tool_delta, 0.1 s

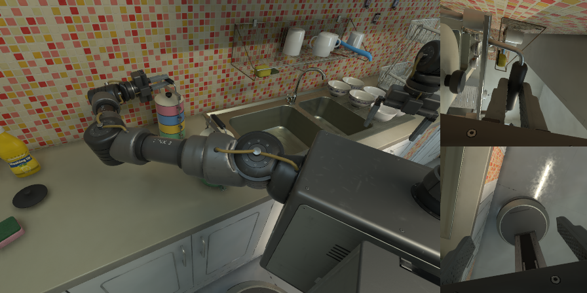R 528 356 517, 0 100 0, 86 0 -51, 110. L -191 392 824, 84 -10 53, -8 -99 -7, 17. Base. Camera 678, 4 66 75, 100 -7 0

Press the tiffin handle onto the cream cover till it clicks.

R500500500 L500495499500500500483 B500500500
